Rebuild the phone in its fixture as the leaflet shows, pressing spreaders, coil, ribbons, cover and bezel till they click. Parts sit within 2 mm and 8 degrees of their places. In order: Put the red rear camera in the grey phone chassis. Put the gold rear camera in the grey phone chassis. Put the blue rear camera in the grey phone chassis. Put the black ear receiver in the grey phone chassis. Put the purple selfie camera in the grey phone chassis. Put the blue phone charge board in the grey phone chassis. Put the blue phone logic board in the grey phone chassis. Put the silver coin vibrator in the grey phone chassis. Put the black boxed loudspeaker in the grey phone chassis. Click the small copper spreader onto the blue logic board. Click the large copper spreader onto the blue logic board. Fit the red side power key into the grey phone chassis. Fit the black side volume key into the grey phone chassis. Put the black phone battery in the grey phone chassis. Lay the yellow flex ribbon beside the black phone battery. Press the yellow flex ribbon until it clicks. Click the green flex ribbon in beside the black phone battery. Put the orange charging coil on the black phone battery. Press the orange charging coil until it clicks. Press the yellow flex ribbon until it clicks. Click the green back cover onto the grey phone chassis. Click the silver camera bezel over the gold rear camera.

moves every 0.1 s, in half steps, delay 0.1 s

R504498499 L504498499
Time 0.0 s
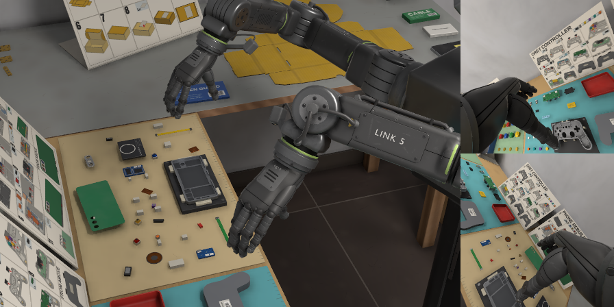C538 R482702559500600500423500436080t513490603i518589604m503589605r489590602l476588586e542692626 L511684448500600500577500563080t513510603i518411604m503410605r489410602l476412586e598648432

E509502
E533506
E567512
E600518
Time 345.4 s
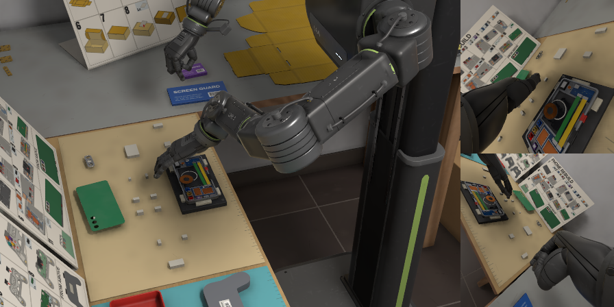C538 R470737642500600500423500437000t518537568i515540604m506536563r491534555l481533550e522679722 L475755570501600500600499495000t543431573i514426608m502434602r487427600l469420585e525683504

Lt476530495m503529464r504540459l511548466
Lm501506483l508518471
Lt493508498m500502494
Lt496503498m500501496r500500495l501500496
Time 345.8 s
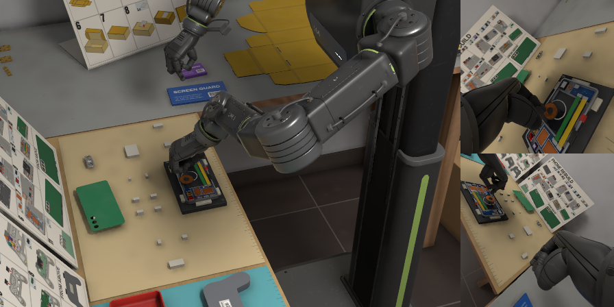C538 R470737642500600500423500437000t518537568i515540604m506536563r491534555l481533550e522679722 L475755570500600500600499495000t521462570i514459605m505463565r491467560l481468554e525683504

L503502503t498501499m500500497l500500496e494496505
L506510508t499501499
L508518515t499501499
L509524518t499500498i500499500
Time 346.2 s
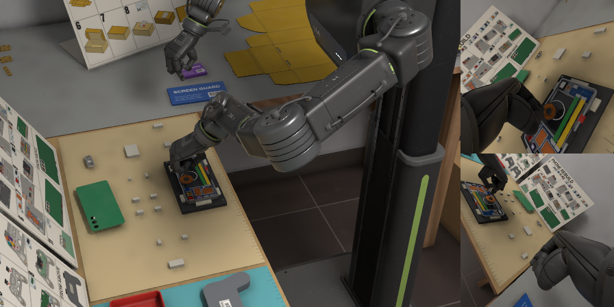C538 R470737642500600500423500437000t518537568i515540604m506536563r491534555l481533550e522679722 L475757571501600500600499495000t520464569i515460604m505463563r491467556l481468550e525683505

L508524515
L506520508t499499499
Li500499500
L504506499t499499499
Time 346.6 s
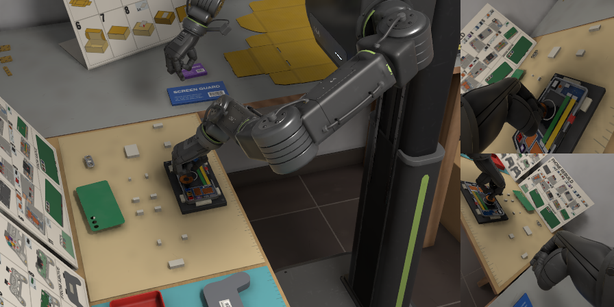C538 R470737642500600500423500437000t518537568i515540604m506536563r491534555l481533550e522679722 L476760573501600500600499495000t518464568i515462604m505463563r491467556l481468550e524686507

L504502501i500499500
L505500506
L506500508i500499500
L505500510i499497501
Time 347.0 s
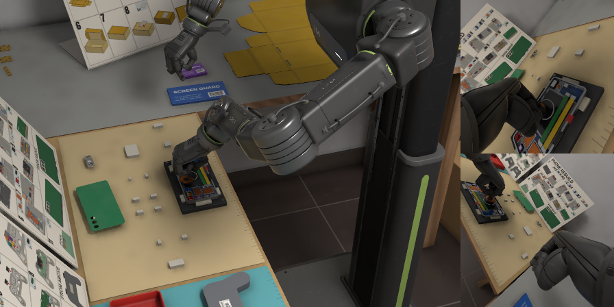C538 R470736642500600500423500437000t518537568i515540604m506536563r491534555l481533550e522679722 L476761574500600500600500495000t518463568i515462604m505463563r491467556l481468550e524687508

L507500511i499496501
L507500511i499495502
L508500509i499497501
L508500509i499497501
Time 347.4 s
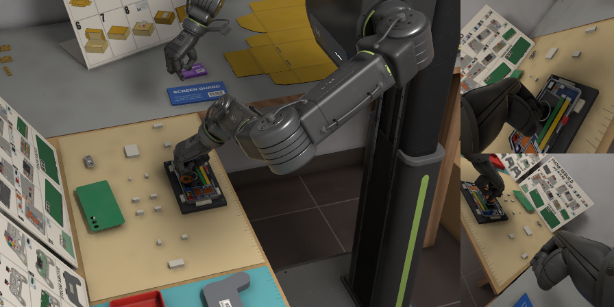C538 R470737642500600500423500437000t518537568i515540604m506536563r491534555l481533550e522679722 L477761576500600500600500495000t518463567i514460605m505463563r491467556l481468550e523687509

L506500506
L505500504
hold
hold
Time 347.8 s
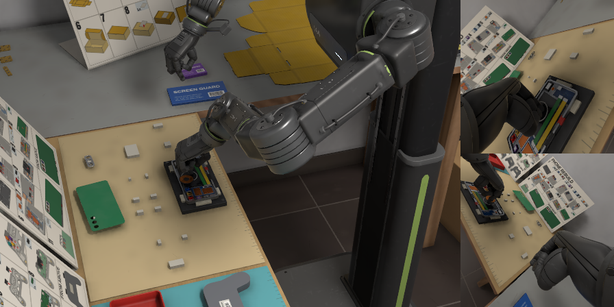C538 R470737642500600500423500437000t518537568i515540604m506536563r491534555l481533550e522679722 L477761577500600500600500495000t518463567i514459605m505463563r491467556l481468550e523688509

Li500501500
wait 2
L501490496
L501480490i500501500
L492476472e504474480
L484478457
L481482452
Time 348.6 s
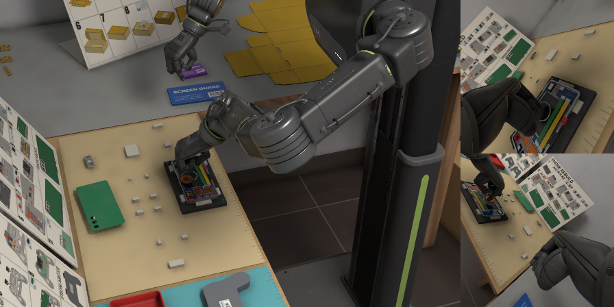C538 R470737642500600500423500437000t518537568i515540604m506536563r491534555l481533550e522679722 L477758575500600500600500495000t518463567i514460605m505463563r491467556l481468550e524685507

L484486457
L490490472
hold
hold
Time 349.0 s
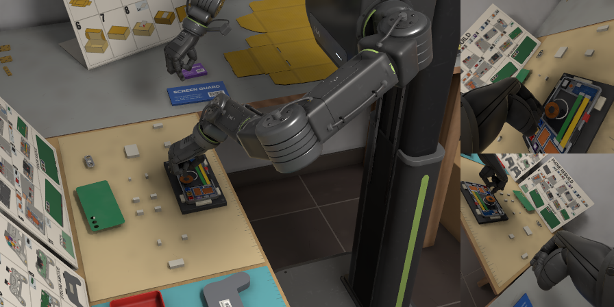C538 R470736642500600500423500437000t518537568i515540604m506536563r491534555l481533550e522679722 L474756568500600500600499495000t518463567i515460604m505463563r491467556l481468550e526682503

hold
L506506506
L508514515
L510522520
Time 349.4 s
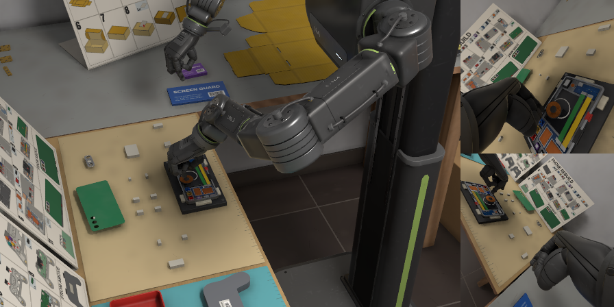C538 R470737642500600500423500437000t518537568i515540604m506536563r491534555l481533550e522679722 L474757569501600500600499495000t518463567i515460604m505463563r491467556l481468550e526683504

L508522521
L508518515499500502500
L506514508
hold
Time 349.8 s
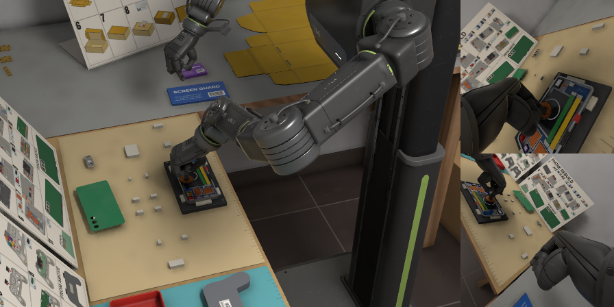C538 R470737642500600500423500437000t518537568i515540604m506536563r491534555l481533550e522679722 L475760572500600499600500495000t518463567i515460604m505463563r491467556l481468550e525686506

hold
L504504501
L505504504
L506504506
L508502509i500498501
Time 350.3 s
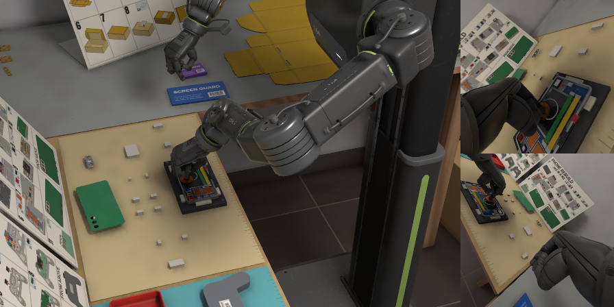C538 R470736642500600500423500437000t518537568i515540604m506536563r491534555l481533550e522679722 L475760572500600499600500495000t518463567i515461604m505463563r491467556l481468550e525687507

L508502509
L508502509
L508502509
L508502509
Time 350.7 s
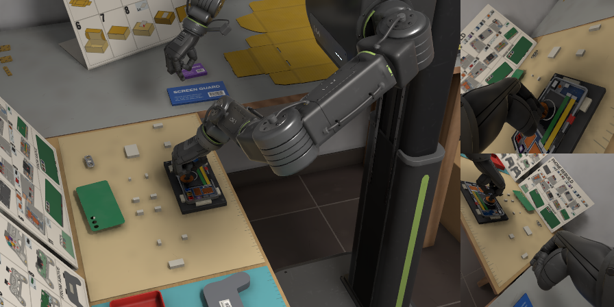C538 R470737642500600500423500437000t518537568i515540604m506536563r491534555l481533550e522679722 L476761574500600499600500495000t518463567i515460605m505463563r491467556l481468550e524687507

L508504509
L506504508i499499500
hold
hold
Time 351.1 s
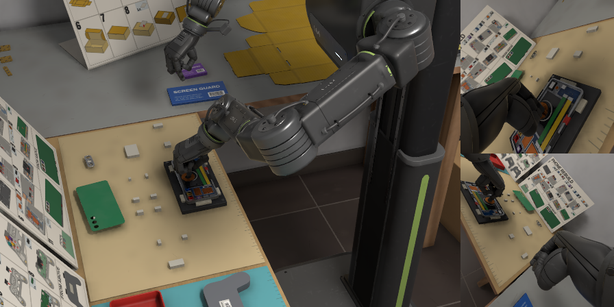C538 R470736642500600500423500437000t518537568i515540604m506536563r491534555l481533550e522679722 L476761575500600499600500495000t518463567i514460604m505463563r491467556l481468550e524688508

Li499497501
hold
hold
hold
Li499498501
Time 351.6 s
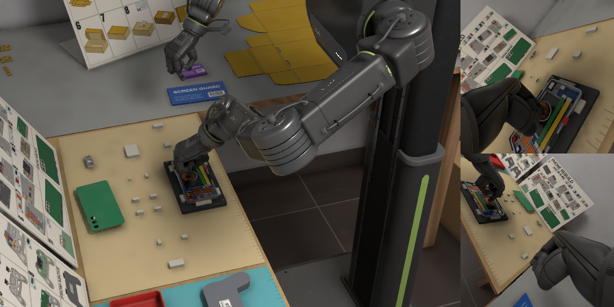C538 R470736642500600500423500437000t518537568i515540604m506536563r491534555l481533550e522679722 L476761576500600499600500495000t518463567i514460604m505463563r491467556l481468550e524688508

hold
Li500498500
hold
hold
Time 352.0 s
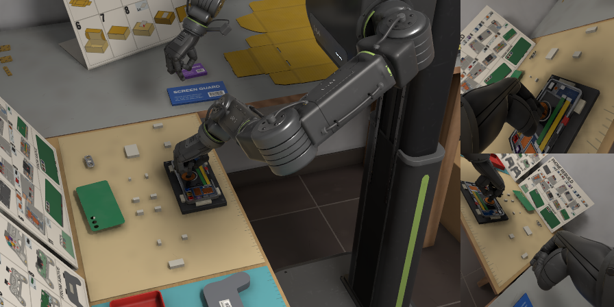C538 R470736642500600500423500437000t518537568i515540604m506536563r491534555l481533550e522679722 L476761576500600499600500495000t518463567i515461604m505463563r491467556l481468550e524688508

L504502499i499498501
Le497494501
L506502502i499497501
Li499497501
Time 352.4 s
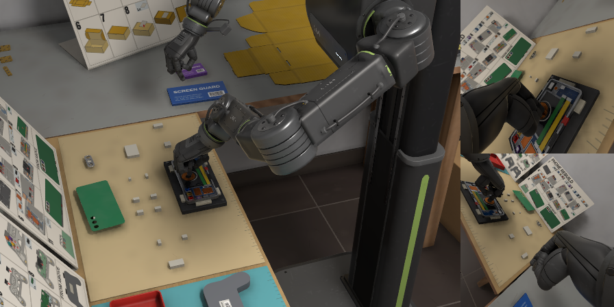C538 R470736642500600500423500437000t518537568i515540604m506536563r491534555l481533550e522679722 L476761576500600499600500495000t518463567i514460605m505463563r491467556l481468550e524687509

L506502502
L506502502
hold
hold
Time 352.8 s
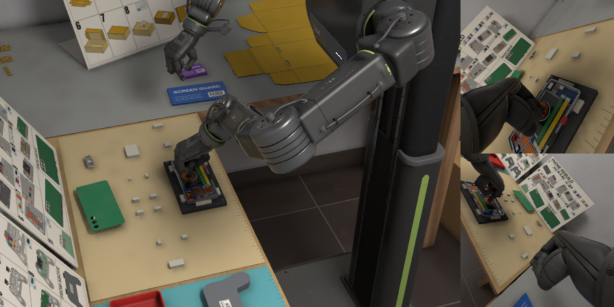C538 R470736642500600500423500437000t518537568i515540604m506536563r491534555l481533550e522679722 L477761576500600499600500495000t518463567i514459605m505463563r491467556l481468550e523687509

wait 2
L503506499
L503508499
L503510499
L505512497
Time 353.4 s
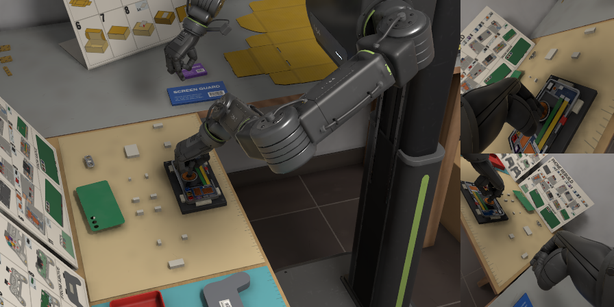C538 R470736642500600500423500437000t518537568i515540604m506536563r491534555l481533550e522679722 L477761576500600500600500495000t518463567i514460605m505463563r491467556l481468550e523687509

hold
hold
hold
hold
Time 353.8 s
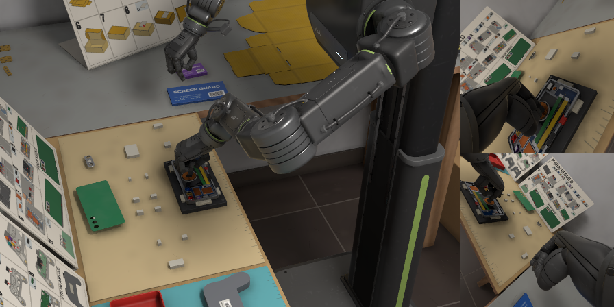C538 R470736642500600500423500437000t518537568i515540604m506536563r491534555l481533550e522679722 L477761576499600500600501495000t518463567i515460604m505463563r491467556l481468550e524687509

hold
hold
hold
Li499496501
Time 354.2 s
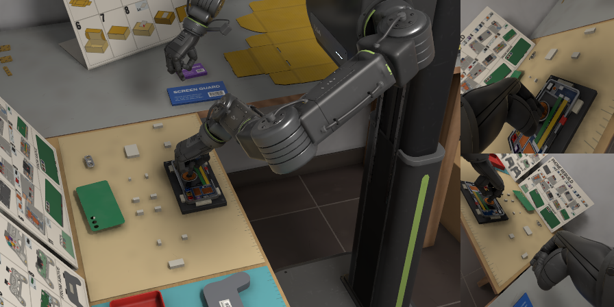C538 R470736642500600500423500437000t518537568i515540604m506536563r491534555l481533550e522679722 L477761576499600500600501495000t518463567i515461604m505463563r491467556l481468550e524687509

hold
hold
hold
Li499495502
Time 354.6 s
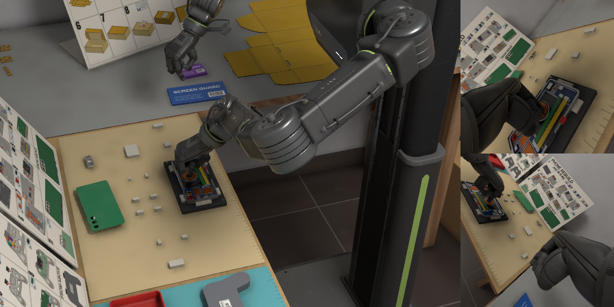C538 R470736642500600500423500437000t518537568i515540604m506536563r491534555l481533550e522679722 L477761576499600500600501495000t518463567i515461604m505463563r491467556l481468550e524687509

hold
L503508497
L503506497
L503504497i499496501
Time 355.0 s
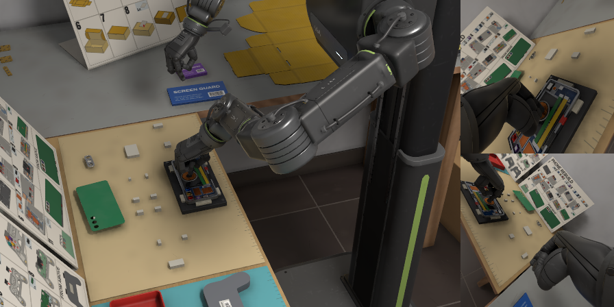C538 R470736642500600500423500437000t518537568i515540604m506536563r491534555l481533550e522679722 L477761576499600500600501495000t518463567i515461604m505463563r491467556l481468550e523687509

L503502497i499497501
L505500497i499496501
hold
Li499497501
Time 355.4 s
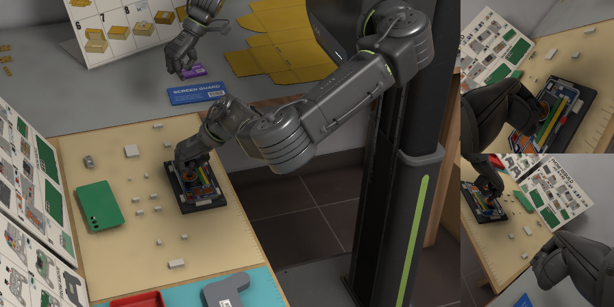C538 R470736642500600500423500437000t518537568i515540604m506536563r491534555l481533550e522679722 L477761576500600500600500495000t518463567i514460604m505463563r491467556l481468550e524687509

Li499497501
hold
hold
hold
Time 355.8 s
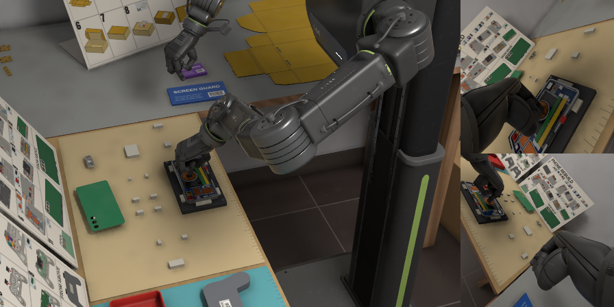C538 R470736642500600500423500437000t518537568i515540604m506536563r491534555l481533550e522679722 L477760576500600500600500495000t518463567i514459605m505463563r491467556l481468550e524687509

Li500498500
Li500499500
Li499498501
hold
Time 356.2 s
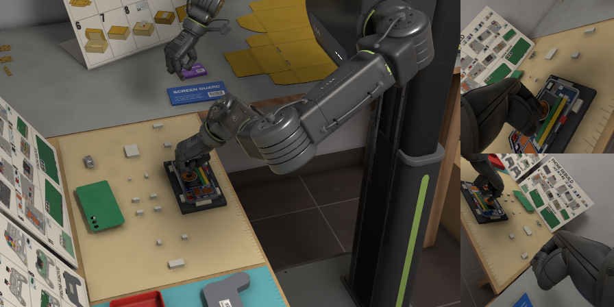C538 R470736642500600500423500437000t518537568i515540604m506536563r491534555l481533550e522679722 L477761576500600500600500495000t518463567i514459604m505463563r491467556l481468550e524687509

Li500499500
Li500499500
L501502498i500498500
Li500501500
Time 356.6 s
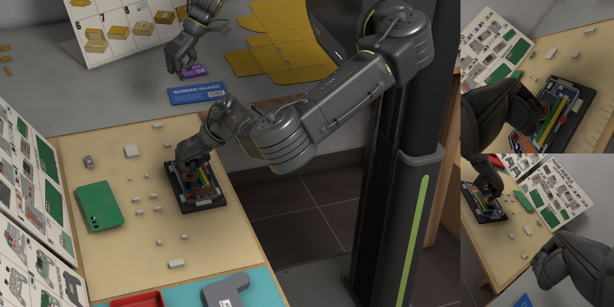C538 R470736642500600500423500437000t518537568i515540604m506536563r491534555l481533550e522679722 L477761576500600500600500495000t518463567i514459605m505463563r491467556l481468550e524687509

Li499497501
Li499498500
Li500502499
Li500503499
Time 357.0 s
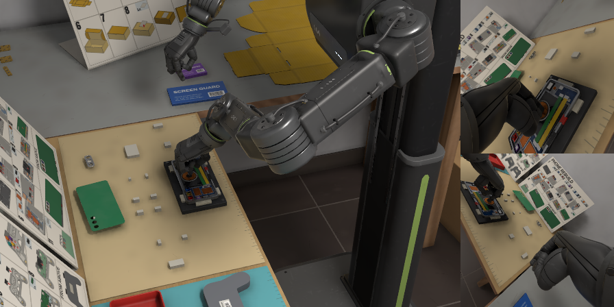C538 R470736642500600500423500437000t518537568i515540604m506536563r491534555l481533550e522679722 L477761576500600499600500495000t518463567i514459604m505463563r491467556l481468550e524687509

Li501504499
Li501505498
Li500503499
L504500499i500503499
L506500502i501504498
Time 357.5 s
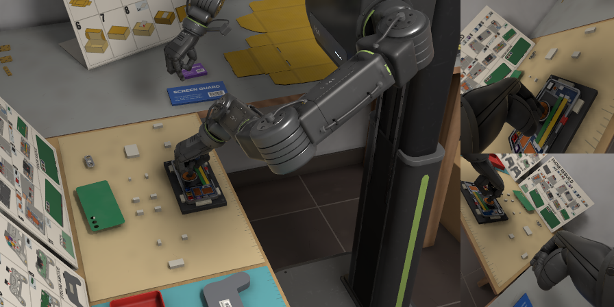C538 R470736642500600500423500437000t518537568i515540604m506536563r491534555l481533550e522679722 L477761576500600499600500495000t518463567i515462604m505463563r491467556l481468550e524687509

Li501505497
L507500504i501506497
Li501505498
hold
Li501506497
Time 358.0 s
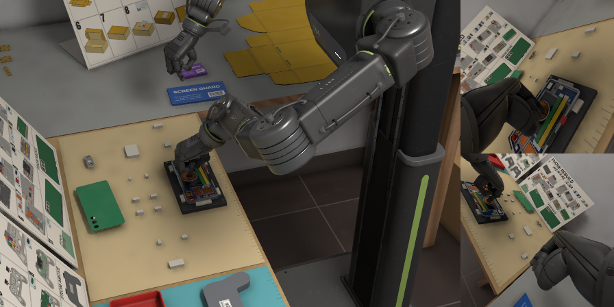C538 R470737642500600500423500437000t518537568i515540604m506536563r491534555l481533550e522679722 L477761576500600499600500495000t518463567i515461604m505463563r491467556l481468550e523687509

Li501508497
hold
Li502509496
Li502511495
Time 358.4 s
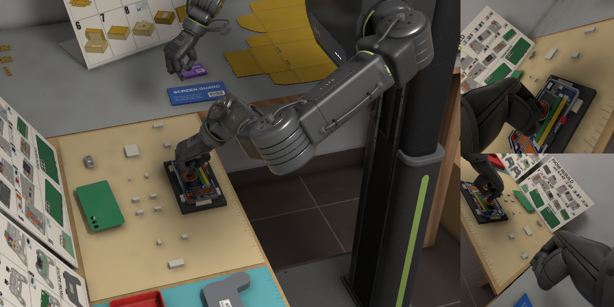C538 R470737642500600500423500437000t518537568i515540604m506536563r491534555l481533550e522679722 L477761576500600499600500495000t518463567i515461604m505463563r491467556l481468550e523687509

Li502512494
hold
L509494505
L510486503i502510495
